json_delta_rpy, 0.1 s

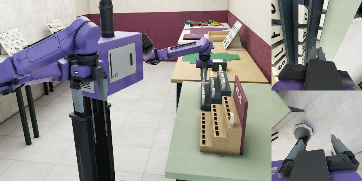R 328 -408 330, 0 0 -100, 0 -100 0, 94. L 282 591 118, 0 1 -100, -92 -40 -1, 11. Base. Camera 908 -959 648, -56 75 -34, 81 58 -4

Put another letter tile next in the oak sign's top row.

{"left": {"position": {"x": 8.6, "y": -13.4, "z": 15.4}, "grip": 0.00}}
